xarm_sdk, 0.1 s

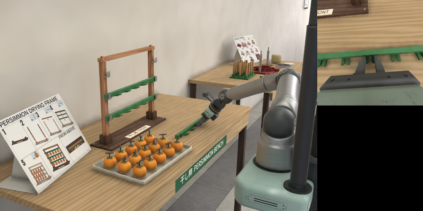R 554 -457 17, 64 1 -77, 1 -100 0, 25. Base. Camera -226 1328 714, 48 -83 -29, -86 -50 0
arm.set_servo_cartesian([554.5, -456.6, 16.5, -179.9, -39.8, 0.5])
arm.set_gripper_position(194)
base.move(0.0, 0.0, 0.0)

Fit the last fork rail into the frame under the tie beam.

arm.set_servo_cartesian([554.5, -456.6, 22.5, -179.9, -39.9, 0.5])
arm.set_gripper_position(1)
base.move(-0.1, 0.0, 0.0)
